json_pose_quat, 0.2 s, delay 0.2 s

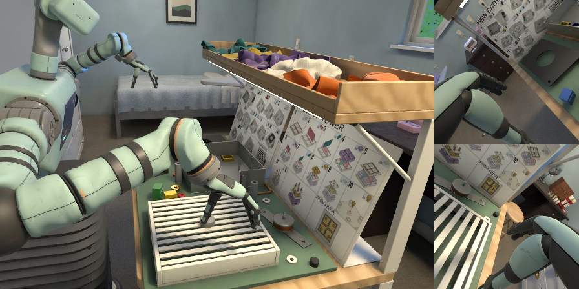R 487 -447 147, 0 0 -100, 97 -26 0, 81, tips 13 -10 103, 18 89 104, 3 90 105. L 368 425 246, 0 0 -100, -100 0 0, 81, tips 13 10 103, 18 -89 104, 3 -90 105. Base. Camera 312 -940 521, 26 89 -37, 96 -26 4
{"right": {"position": [0.487, -0.447, 0.147], "rotation": [0.001, 0.794, 0.608, -0.001], "gripper": 0.081, "thumb": [0.013, -0.010, 0.103], "index": [0.018, 0.089, 0.104], "middle": [0.003, 0.090, 0.105]}, "left": {"position": [0.368, 0.425, 0.246], "rotation": [0.002, 0.707, -0.707, 0.000], "gripper": 0.081, "thumb": [0.013, 0.010, 0.103], "index": [0.018, -0.089, 0.104], "middle": [0.003, -0.090, 0.105]}, "base": [0.000, 0.000, 0.000]}

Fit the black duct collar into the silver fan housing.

{"right": {"position": [0.487, -0.448, 0.147], "rotation": [0.000, 0.794, 0.608, -0.001]}, "left": {"position": [0.368, 0.424, 0.247], "rotation": [0.001, 0.707, -0.707, 0.000]}, "base": [0.008, 0.036, 0.008]}
